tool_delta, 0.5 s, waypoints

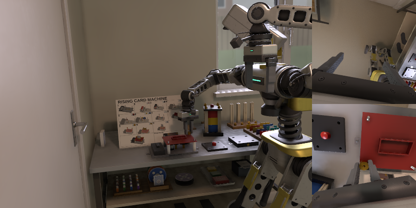R 162 448 1433, 0 100 0, -90 0 -45, 24. L 306 114 791, 0 100 0, -14 0 99, 110. Base. Camera 1293, -1 19 98, 100 6 0

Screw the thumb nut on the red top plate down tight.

R500499500500500635476 L500500500 B500500500
